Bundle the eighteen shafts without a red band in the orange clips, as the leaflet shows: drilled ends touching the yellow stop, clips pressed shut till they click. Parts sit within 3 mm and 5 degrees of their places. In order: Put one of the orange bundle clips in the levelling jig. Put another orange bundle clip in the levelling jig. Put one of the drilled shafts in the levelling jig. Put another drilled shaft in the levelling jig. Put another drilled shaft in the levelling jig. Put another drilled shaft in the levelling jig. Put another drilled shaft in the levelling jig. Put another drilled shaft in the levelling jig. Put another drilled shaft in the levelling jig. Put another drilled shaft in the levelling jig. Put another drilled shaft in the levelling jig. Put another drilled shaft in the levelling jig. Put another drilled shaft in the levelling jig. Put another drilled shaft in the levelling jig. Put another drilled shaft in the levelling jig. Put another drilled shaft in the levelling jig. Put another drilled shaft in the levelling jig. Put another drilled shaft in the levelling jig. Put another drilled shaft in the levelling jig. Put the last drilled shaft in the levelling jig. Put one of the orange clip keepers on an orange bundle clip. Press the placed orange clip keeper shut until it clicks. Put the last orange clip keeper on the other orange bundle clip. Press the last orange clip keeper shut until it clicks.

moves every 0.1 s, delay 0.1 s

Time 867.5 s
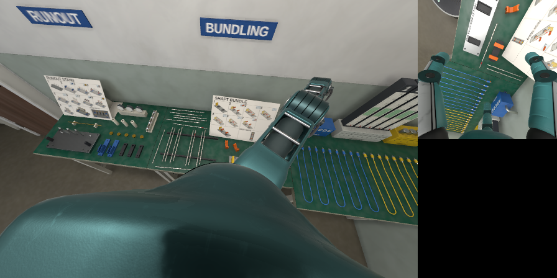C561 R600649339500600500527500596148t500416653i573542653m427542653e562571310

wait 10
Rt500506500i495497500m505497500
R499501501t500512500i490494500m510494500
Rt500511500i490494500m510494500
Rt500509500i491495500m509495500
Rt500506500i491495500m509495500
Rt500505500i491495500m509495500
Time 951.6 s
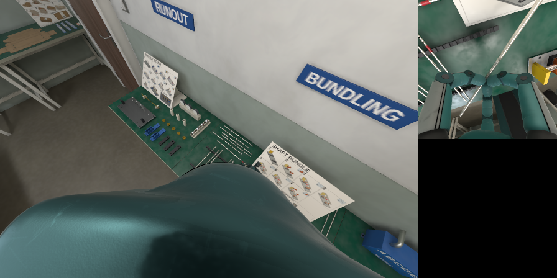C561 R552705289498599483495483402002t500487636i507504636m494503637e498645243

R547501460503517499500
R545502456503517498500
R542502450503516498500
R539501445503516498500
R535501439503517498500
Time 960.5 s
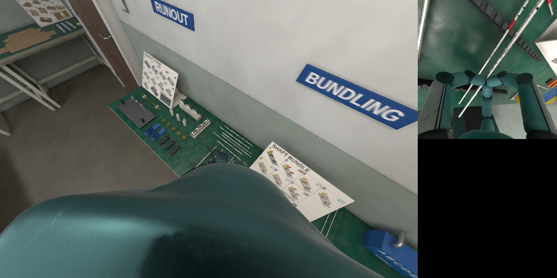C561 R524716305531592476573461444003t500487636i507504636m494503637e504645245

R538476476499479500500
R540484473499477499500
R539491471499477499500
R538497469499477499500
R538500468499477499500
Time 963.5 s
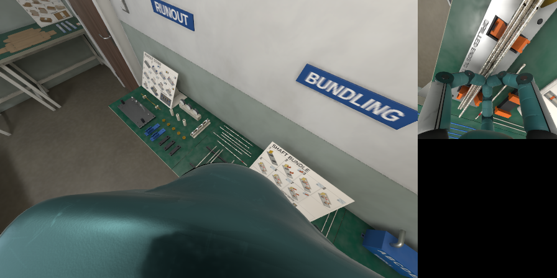C561 R589720219500600500568500573003t500487636i507504637m494503637e542636242

R498506502
R498504502
R498502502
R497501503
R496500503
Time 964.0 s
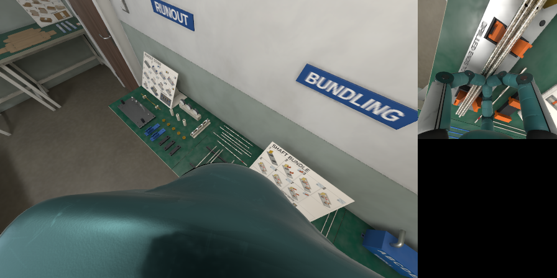C561 R589722220500600500568500573003t500487636i507504637m494504637e541636242

R496500503500500500500
hold
Ri495497496m506496495
hold
Rt500505497i495497495m507496494
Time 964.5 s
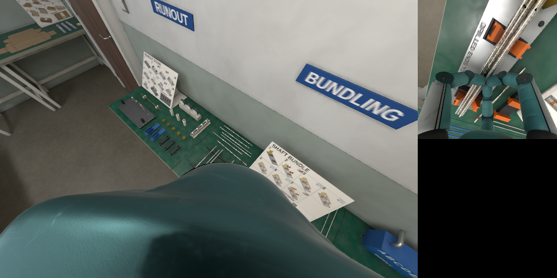C561 R588722221501600500568500574003t500487636i507504637m494504637e541637242

R498500501t500501498i499500497m502499496
Rt500494500i508505499m492505499
R498498501t500488502i514508500m485509500
R499495501t500488501i514508501m484509500
R500493505500501500500t500493500m490506500
R502492513501503499500
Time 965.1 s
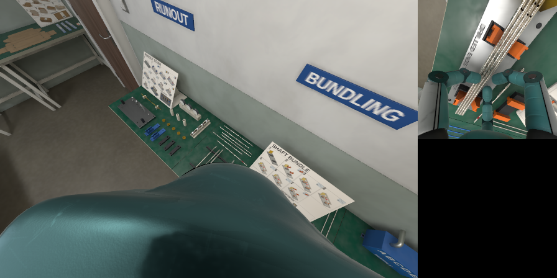C561 R588721221500600500568500573030t500475637i519511636m480511636e540637243

R502493529502507498500m499501500
R501494545503510496500
R496497559505514495500
R490499566506516494500
R483501567505517494500
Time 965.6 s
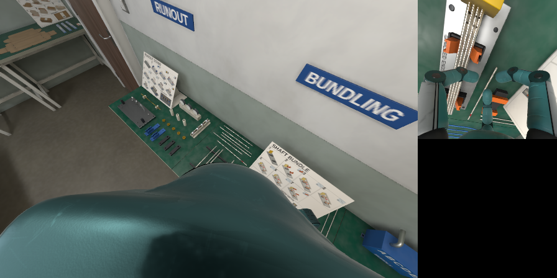C561 R588718243508600504580491560035t500474636i522513636m478513636e533640250

R477501565505517493500
R472501561505517494500
R468502556504517495500
R465502552503518497500
R463501549502518499500
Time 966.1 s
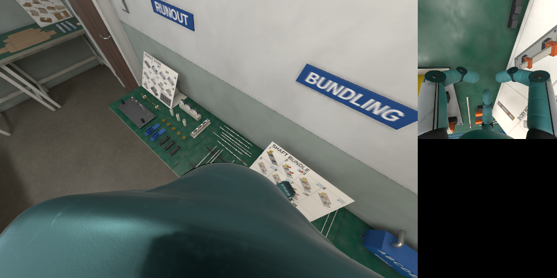C561 R575719276520598505593479531035t500474636i522513636m478513636e519643254

R463500545501518502500
R462500542501518504500
R462500540501518505500
R461500539501518506500
R460499539502518506500
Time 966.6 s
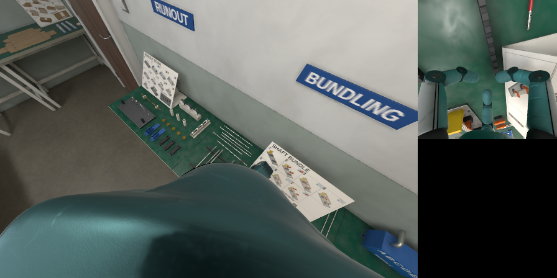C561 R554719299517599498599483499035t500474636i522513636m478513636e514644257

R459499538502518506500
R456500536502518505500
R454500535502518504500
R450501533502519503500
R447501532502519503500
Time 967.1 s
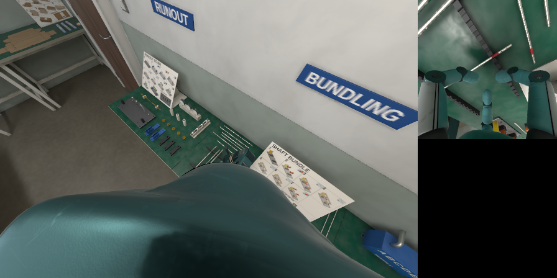C561 R531718319508600496594491466035t500474636i522513636m478513636e510644260

R443501528503518503500
R442502524503518503500
R445505518504516504500
R452509513504513504500
R467512508503509503500
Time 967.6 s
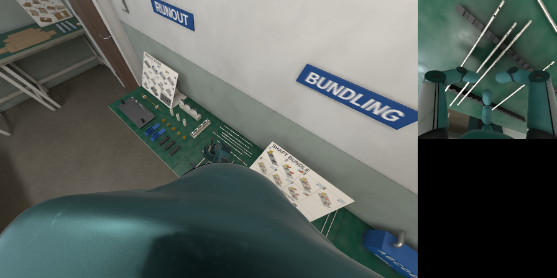C561 R501720332502600498579497439035t500474636i522513636m478513636e505644259

R482512504502506502500
R492510502
R498507501
R500504501
hold
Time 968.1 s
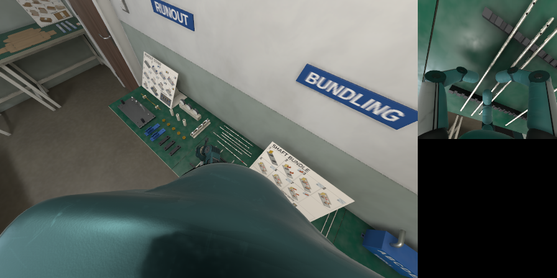C561 R493725334500600499574500433035t500474636i522513636m478513636e505644260

hold
hold
R500504500t500505500i496498500m504498500
R499508501500501500500
R499508501t500505500i496498500
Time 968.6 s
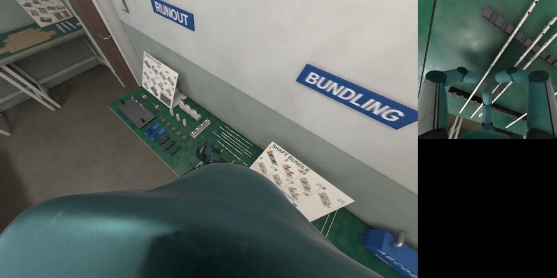C561 R493727334500600500574500433029t500478636i520511636m480511636e505644261

R500506500t500503500i496498500m504498500
R500504500501500500500t500503500i496498500m504498500
R500503500t500503500i496498500
Rt500503500i496498500m504498500
Rt500504500i496498500m504498500
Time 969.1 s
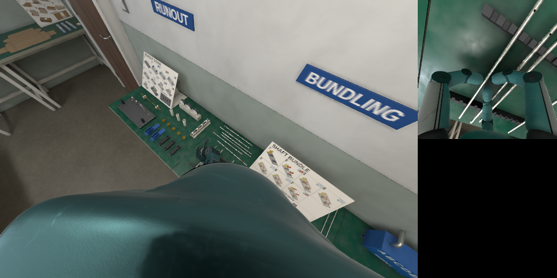C561 R493729334500600500574500432018t500483636i515508636m485509636e505644262

Rt500504500i496498500m504498500
Rt500504500i496498500m504498500
Rt500504500i496497500m504498500
Rt500504500i496497500m504498500
Rt500499500i496497500m504498500
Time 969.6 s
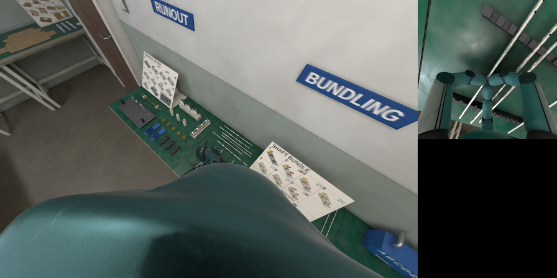C561 R493729334500600500574500432007t500488637i510506637m490506637e505644262

Ri495497500m505497500
R500500500i495497499m505497499
R500498500t500502499i498499498m502499498
R500496500t500505498i496497495m504498495
R500493500t500506498i494497495m505497495
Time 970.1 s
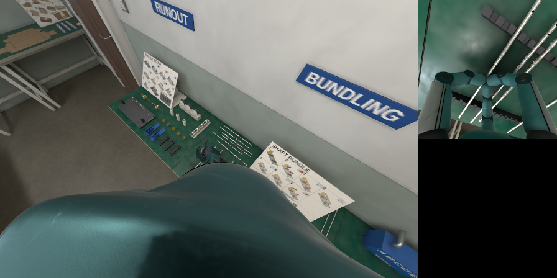C561 R493728334500600500574500432004t500486637i507504637m492504637e505644261

R500489500t500506497i494496495m506497495
R505482499499499500500i493496494m507496495
R512476498499497499500t500507496i492496494
R525472496498494498500i492495493m508496494
R538471492497490497500t500508495i491495492m508495493
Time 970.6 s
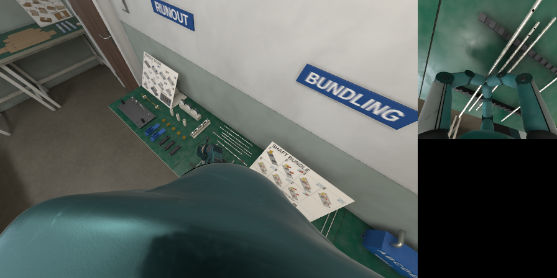C561 R499718333501600499577498436003t500486637i507504637m493504637e505644258

R550473488496486495500
R556477483496484494500t500509494i490494491m510494492
R556484479496484493500
R554491476495483492500
R551496473495482491500
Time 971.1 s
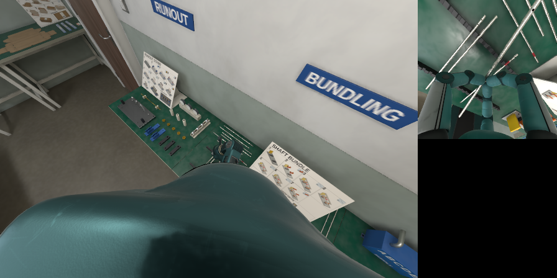C561 R527707323513599495591486460003t500486637i506504637m493504637e509644258

R549499471496482491500
R546502468497482491500
R543502466498482491500
R541502463498481492500
R539501461499481492500
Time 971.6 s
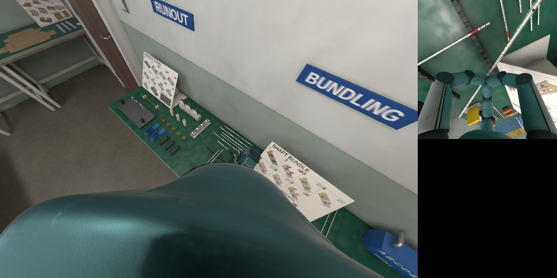C561 R552707305529596499595471493003t500486637i506504637m493504637e510645254

R537501459499482493500
R535501458499482494500
R533501456500482495500
R532501454500482496500
R530501452500483497500
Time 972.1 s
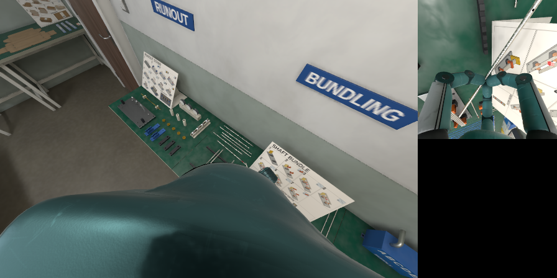C561 R571708282536592511589462524003t500486637i506504637m493504637e507645249

R528501449499483499500
R527500446498484501500
R525499444497484503500
R523499442495485505500
R520499439493485508500
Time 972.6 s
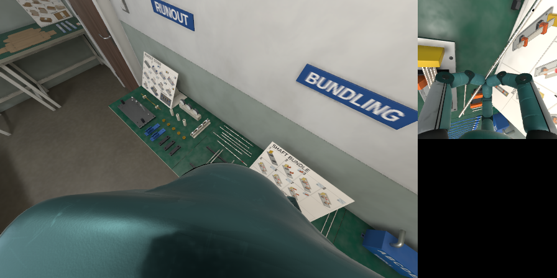C561 R584707253528594519580466550003t500486637i506504637m493504637e516644248

R516501437490486511500
R511503436488487512500
R506508442488488512500
R502512451488490511500
R500515466491493508500
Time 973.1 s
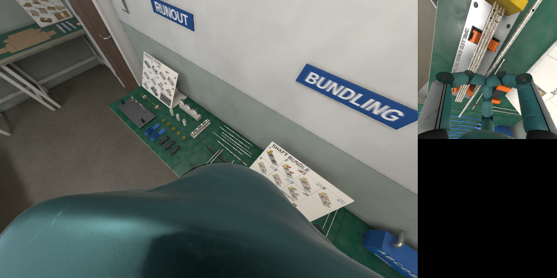C561 R588711222505600505570493571003t500486637i506504637m493504637e533640243

R500516480494496505500
R500513491
R500509497
hold
hold
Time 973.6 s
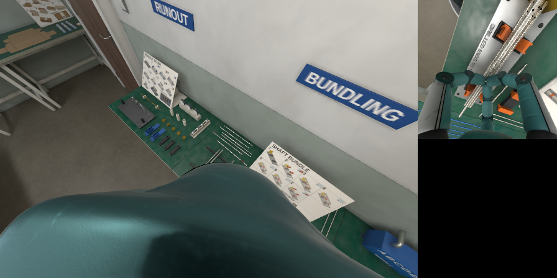C561 R588717216500600501568499574003t500486637i506504637m493504637e538638241

hold
hold
R499504501
R499508501499499500500
R498509501
R498509502
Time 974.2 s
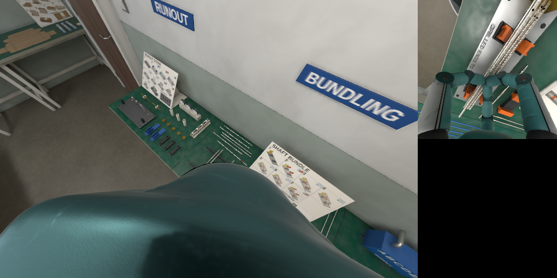C561 R587719217500600500567500574003t500486637i506504637m493504637e539638241

R498508502
R499506502
R498504502
R497502502
R497501502
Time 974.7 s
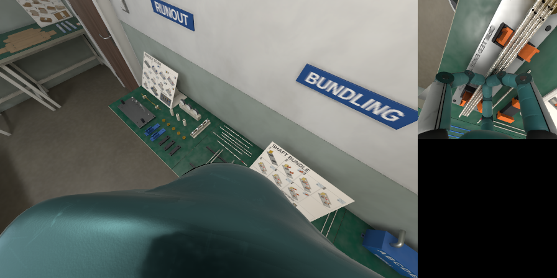C561 R586722218500600500567500574003t500486637i506504637m493504637e539638242

R497500502
hold
hold
Rt500508495i492495493m507496493
R498499501t500503499i497498498m503498498
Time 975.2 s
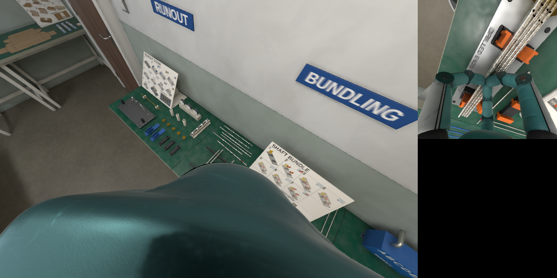C561 R586722218501600499567500574003t500486637i506504637m493504637e538638242

R498496501t500499500i501500500m499500500
R498492502t500498500i501501500m499501500
R499487507501502500500t500497500i502501500m498501500
R501484514503504498500t500494500i507504500m493504500
R501484529505507495500t500490500i512507499m489506500
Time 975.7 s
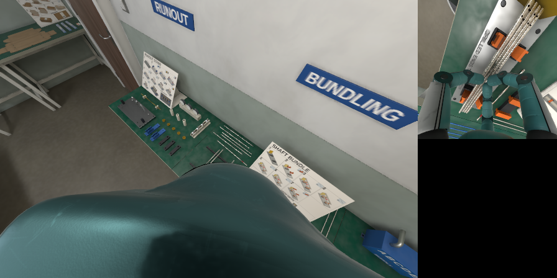C561 R586717221502600501569498572009t500483637i509505637m491505637e535639243

R500487545507511492500t500489499i513508499m487507499
R495492559509515490500t500494500m491505500
R489497567510517489500t500499499
R482499568508518490500
R476500566506519491500
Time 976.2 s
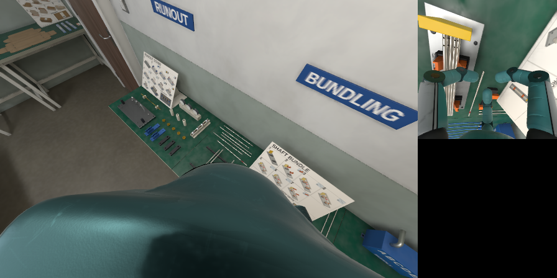C561 R583713252521597511583476550034t500474636i522513636m479512636e520644249

R471501562505519493500
R468501559504519495500
R465500554503519496500
R463500551502520498500
R461501548502520499500
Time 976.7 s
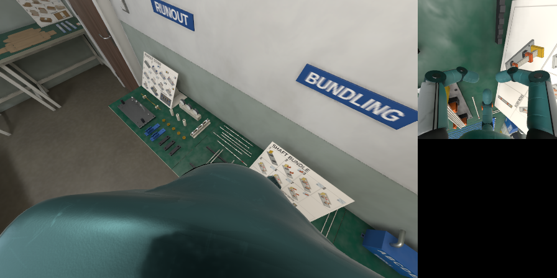C561 R566713283534594504593466516034t500475636i522513636m479512637e507645249

R460501545502520499500
R458500543502520499500
R457500541501520499500
R455500539501520499500
R453500538501520499500
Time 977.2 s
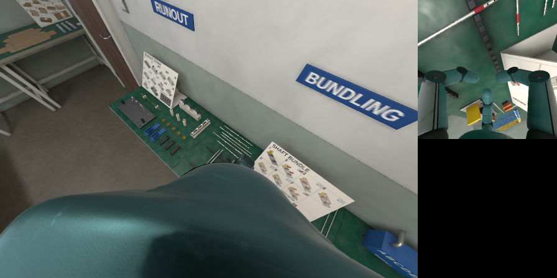C561 R543713305537593491591462482034t500475636i522513636m479512637e506645250

R450501536501520499500
R448501533501520499500
R445504530500520499500
R443508526500519499500
R446513521500517500500
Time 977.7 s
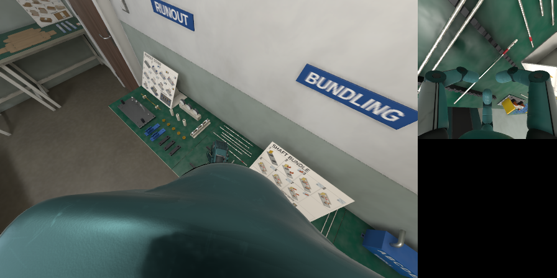C561 R515714322535591477577459451034t500475636i522513636m479512637e505644261

R453517515501515500500
R468519509501511500500
R482518504501506501500
R492515501
R497510501
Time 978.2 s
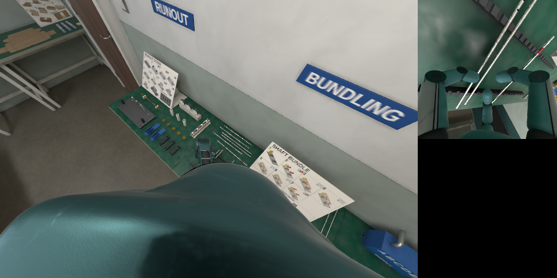C561 R499723326530591472568459439034t500475636i522513636m479512637e502642269

R500505500
R500502500500500500500
hold
hold
R500504501t500503500i498499500m503499500
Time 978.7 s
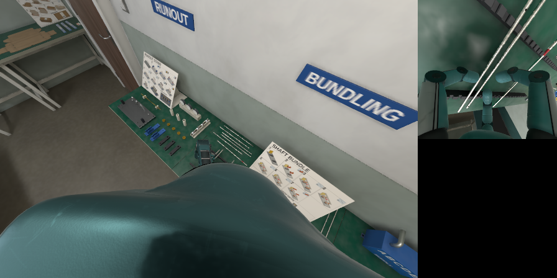C561 R499725326530591472568459439034t500475636i522513636m479512637e501642270

R500507501501501500500t500505500i496498500m504497500
R499508501t500505500
R499507500t500504500i496498500m505497500
R500504501t500503500i496498500m504497500
R500502500t500503500i496498500m504497500
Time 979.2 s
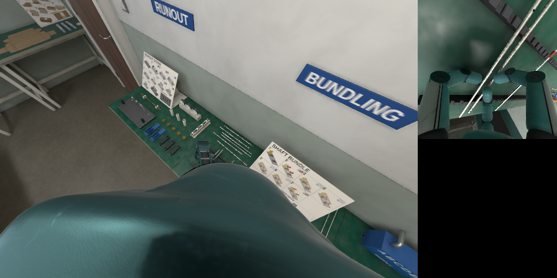C561 R499728326530591473567459438022t500481636i517510636m484509637e501642271

Rt500503500i496498500m505497500
Rt500504500i496497500m505497500
R500500500t500504500i496497500m505497500
Rt500504500i496497500m505497500
Rt500504500i496497500m505497500
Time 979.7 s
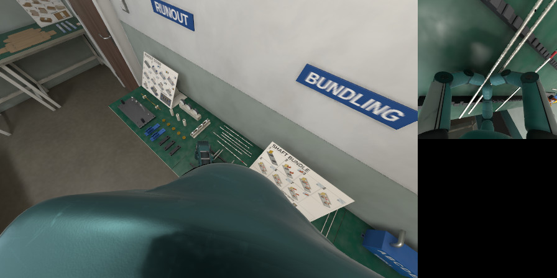C561 R499729326530591473567459438009t500486636i511507637m491505637e501642271

Rt500504500i496497500m505497500
Rt500499500i495497500
Ri495497500
Rt500501499i499499499m503498498
R500499501t500505498i496498496m506497495
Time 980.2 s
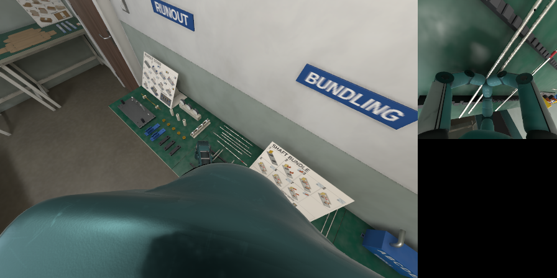C561 R499728326530591473567460438003t500486637i507504638m493504638e501642272

R500497501
R500493500i495497496
R501489499t500506497i495497495m507496494
R505482499500499500500i494497495
R512476498500496500500t500507496i493496494m508495493
